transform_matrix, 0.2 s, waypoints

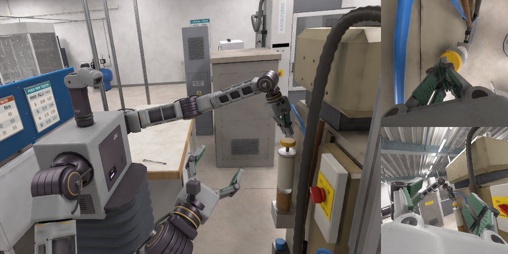R 517 -279 1408, 46 82 35, 84 -26 -48, 97. L 809 187 1299, 37 -3 -93, -85 -41 -33, 0. Camera 520 -848 1729, -11 93 -36, 99 9 -8
right matrix: 0.300 0.837 0.458 0.517 -0.514 -0.263 0.816 -0.279 0.804 -0.480 0.352 1.408; gripper: 0.097
left matrix: 0.368 -0.853 0.371 0.809 -0.913 -0.407 -0.031 0.187 0.177 -0.328 -0.928 1.299; gripper: 0.000

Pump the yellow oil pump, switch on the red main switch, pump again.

right matrix: 0.352 0.772 0.529 0.543 -0.622 -0.229 0.749 -0.273 0.700 -0.592 0.400 1.389; gripper: 0.094
left matrix: 0.368 -0.852 0.372 0.809 -0.913 -0.407 -0.030 0.187 0.177 -0.328 -0.928 1.300
